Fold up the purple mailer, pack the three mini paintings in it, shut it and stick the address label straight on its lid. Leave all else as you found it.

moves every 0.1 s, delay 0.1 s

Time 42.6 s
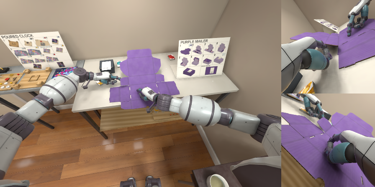C553 R507668367484595528456468584000t544596617i540638649m507550581e632608284 L444665401544588515417547470000t545404617i539364649m508450580e370605284 E496553

Ri498482506 L525480494499501503500e492486504
L529487501498498504500i501499500
L530494508498495504500
L530503511498493503500i501498499
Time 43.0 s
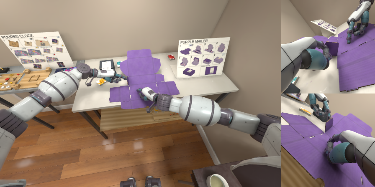C553 R507668367485595528456468584000t544596617i540637649m507550581e632608284 L455657398539591514415542469000t545404617i540366651m508450580e367600285 E496553

L526509513499492503500i501497499
L522516510499492504500
L517517508498492504500i500498499e506495511
Ri497482505 L509512505499495503500i500498499
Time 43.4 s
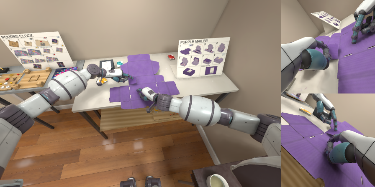C553 R507668367484595528456468584000t544596617i541637649m507550581e632608284 L464661402534593516416537460000t545404617i541363650m508450580e371600289 E496553

L502502502
L492488495498502503500i500500499
Ri497481505 L484476489496505506500
L476473488496507507500i499502500
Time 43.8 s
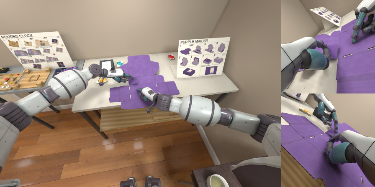C553 R507668367484595528456468584000t544596617i540637649m507550581e632608284 L465662402530594515416533457000t545404617i541362649m508450580e370597291 E496553

L473477487495508507500i499501501
Ri498481505 L475474486494507507500e484474500
L482466485494507507500e485471502
L491462484494507507500e489472504
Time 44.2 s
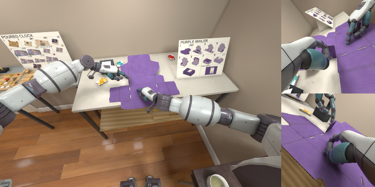C553 R507668367484595528456468584000t544596617i540637649m507550581e632608284 L455651396521598507409522464000t545404617i540363649m508450580e363587290 E496553

L496460486494507506500e494474507
L490460495494507506500e499475510
L482464505495507506500e502477513
Ri497480505 L486477506496504504500
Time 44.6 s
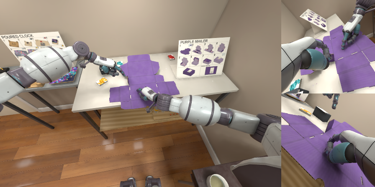C553 R507668367485595528456468584000t544596617i540636649m507550581e632608284 L449632390511599498404510473000t545404617i540364649m508450580e359576293 E496553

hold
L499500501499501501500
hold
hold
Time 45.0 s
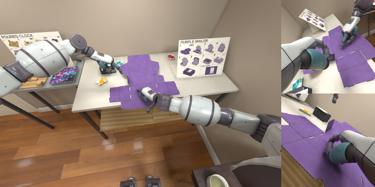C553 R507668367484595528456468584000t544596617i540636649m507550581e632608284 L446628391508600495403506475000t545404617i540364649m508450580e360572295 E496553

hold
hold
Ri497480506 L501501501
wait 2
Ri498480506
hold
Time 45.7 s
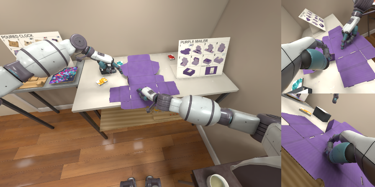C553 R507668367484595528456468584000t544596617i540636650m507550581e632608284 L447628391508600495403506476000t545404617i540364649m508450580e360572295 E496553

hold
Lt500502503m500500501
Ri497479505 Lt498519519i497502502m500503514
Lt491557537i493505503m499487549
Lt484587535i491506504m499448569
Lt484582519i493506502m498421557
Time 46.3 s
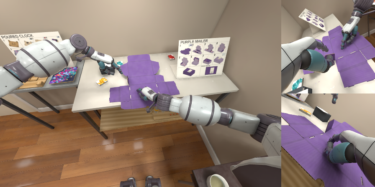C553 R507668367484595528456468584000t544596617i540636650m507550581e632608284 L447628391508600495403506476007t541435645i535366652m508450612e360572295 E496553

L501501501t484559500i496503501m499432527
Lt490532494
Lt494516496m500487499
hold
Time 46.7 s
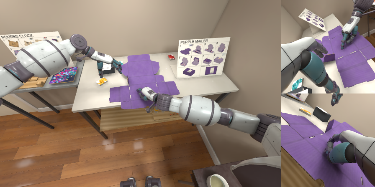C553 R507668367484595528456468584000t544596617i540636649m507550581e632608284 L447629391508600495403506476117t523510653i530370653m506374655e360572295 E496553

Lm500497500
hold
Ri497480506
L501501501t500498501i500502501m500503500
L504501503499500500500t500497501i500504502m500501500
L507502504498500500500t500494502i500509503m500502501
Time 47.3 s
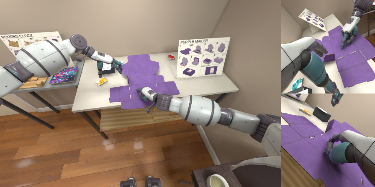C553 R507668367484595528456468584000t544596617i540636650m507550581e632608284 L447629391508600495403506475119t521514652i530370653m506370654e360572295 E496553

L508503504497501500500t500498501i500504501m500503500
L508503504497501500500t500496501i500503500m500505500
Ri498480505 L508503504497501500500t500497500i500498498
L509502504t500496500m500505500
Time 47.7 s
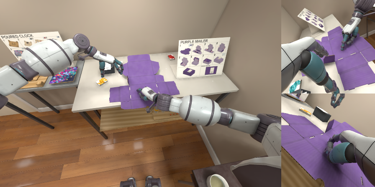C553 R507668367484595528456468584000t544596617i540636650m507550581e632608284 L450629392508599491403506476112t521510653i530380656m506374654e363573298 E496553

L509502504498501500500t500497500m500505500
L508503504497501500500i500497498m500505500
L508503504497500500500i500491498m500505500
L508503504497500501500t500499499i501490497m500505500
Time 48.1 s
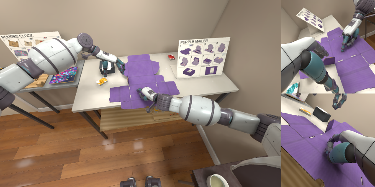C553 R507668367484595528456468584000t544596617i540636650m507550581e632608284 L453630393508599488403505477103t522504654i529382657m506380654e367573302 E496553

L508502504498501501500t500497499m500505500
L509503504498501500500t500496500m500505500
L508503504497501500500t500495500m500504500
Ri497480505 L508503504t500494500m500505500
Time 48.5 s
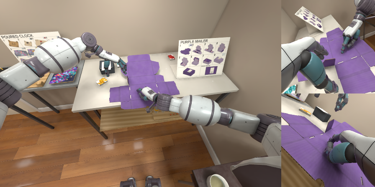C553 R507668367484595528456468584000t544596617i540636650m507550581e632608284 L456631394507599485403503478101t522503653i530377656m506385654e371574305 E496553

L509502504498501500500
L508503504497501500500t500495500m500505500
L508503504t500495500
L509503504498500500500t500495500m500505500
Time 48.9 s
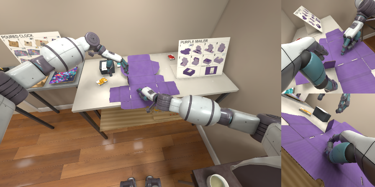C553 R507668367485595528456468584000t544596617i540636650m507550581e632608284 L460631396507598480402503479091t522496653i530377656m506391654e375574308 E496553

L508502504497500501500t500496500m500504500
L509502504497501501500t500496500m500505500e510497509
L509503504498501500500t500496500m500504500e510497508
L508503504498501500500m500505500
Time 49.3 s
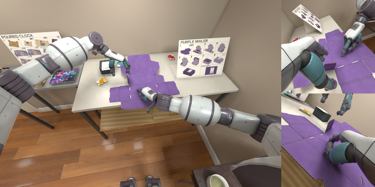C553 R507668367485595528456468584000t544596617i540636650m507550581e632608284 L464632397506597477402501480084t522491653i530377656m506396654e379574311 E496553

L508502504497501500500t500496500
L508504504t500495500m500505500
L508504504498501500500t500496500
L509502504497501500500t500495500m500505500
